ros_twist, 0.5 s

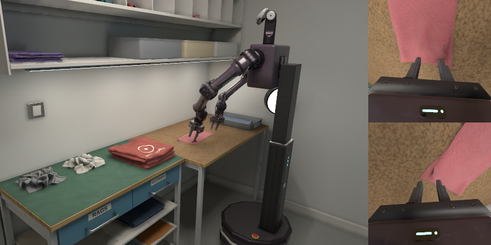R 486 -125 848, 27 0 -96, 67 71 19, 31. L 496 170 847, 34 0 -94, -94 -1 -34, 40. Base. Camera -605 1769 1517, 57 -77 -28, -80 -60 3

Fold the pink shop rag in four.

right_twist: {linear: {x: 0.000, y: 0.009, z: 0.010}, angular: {x: -0.01, y: 0.03, z: 0.06}}
right_gripper: {position: 0.031}
left_twist: {linear: {x: -0.012, y: -0.021, z: 0.012}, angular: {x: -0.02, y: 0.03, z: 0.14}}
left_gripper: {position: 0.040}
cmd_vel: {linear: {x: 0.000, y: 0.000}, angular: {z: 0.000}}
